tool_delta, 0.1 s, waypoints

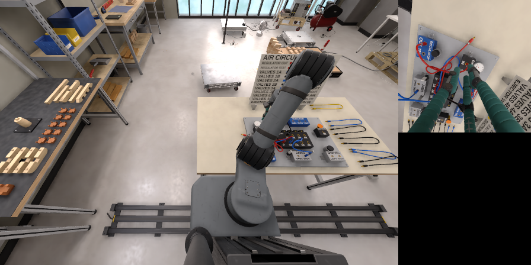R 422 653 517, -2 100 0, -89 -2 45, 24. Base. Head 0 57. Camera 841, 0 84 54, 100 0 0

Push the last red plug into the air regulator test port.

R506494549490500501500 B500499500
